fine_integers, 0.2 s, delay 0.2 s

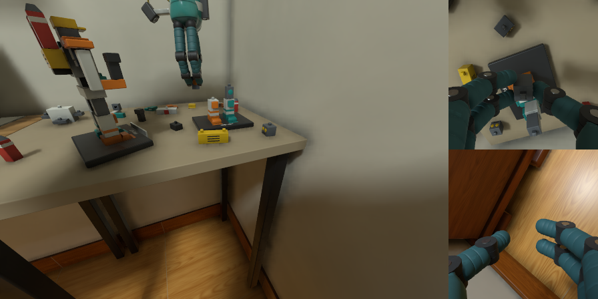R -127 -243 275, -62 -1 -78, 52 74 -42, 25, tips 0 -22 145, 12 21 147, -12 21 147. L 565 46 893, -2 -5 -100, 99 -10 -1, 13, tips 0 16 145, 12 -14 146, -12 -13 146. Base. Head -3 29. Camera 184 -4 918, 87 -4 -49, -4 -100 0
-12682,-24264,27495,-8906,-23317,3221,2542,0,-2198,14548,1151,2055,14655,-1152,2055,14655,56458,4551,89277,23147,20909,-674,1287,0,1615,14493,1151,-1450,14618,-1152,-1315,14642,0,0,0,-445,5133

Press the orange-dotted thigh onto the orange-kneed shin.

-12714,-24280,27504,-8908,-23310,3226,2569,0,-2145,14586,1152,2056,14696,-1151,2056,14695,56198,762,88271,19700,24186,-694,0,0,819,14199,1152,-1023,14429,-1152,-599,14401,-9,13,0,-445,5133
